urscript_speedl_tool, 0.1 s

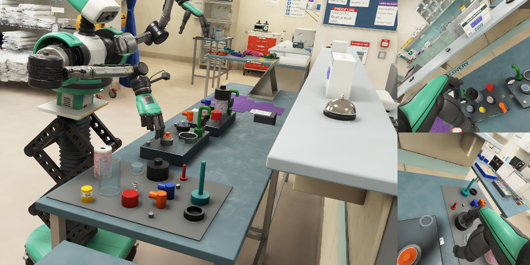R -119 444 1261, 9 99 12, 46 7 -89, 53, tips 15 13 124, 24 81 125, 6 81 125, -10 40 66, -21 39 60. L -15 128 1755, 0 100 0, -98 0 21, 96, tips 15 12 123, 21 -106 124, 4 -106 125, -13 -107 122, -28 -104 102. Base. Camera 575, 3 33 95, 100 -8 0

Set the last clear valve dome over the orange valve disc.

speedl(in_tool([-0.175, 0.107, 0.060, -0.16, -0.21, 0.54]), a=5) # right
rq_move(114) # right
set_thumb([0.000, 0.000, 0.000]) # right
set_index([0.000, 0.000, 0.000]) # right
set_middle([0.000, 0.000, 0.000]) # right
set_ring([0.000, 0.000, 0.000]) # right
set_little([0.000, 0.000, 0.000]) # right
speedl(in_tool([0.000, 0.000, 0.000, 0.00, 0.00, 0.00]), a=5) # left
rq_move(0) # left
set_thumb([0.000, 0.000, 0.000]) # left
set_index([0.000, 0.000, 0.000]) # left
set_middle([0.000, 0.000, 0.000]) # left
set_ring([0.000, 0.000, 0.000]) # left
set_little([0.000, 0.000, 0.000]) # left
set_base([0.000, 0.000, 0.00])
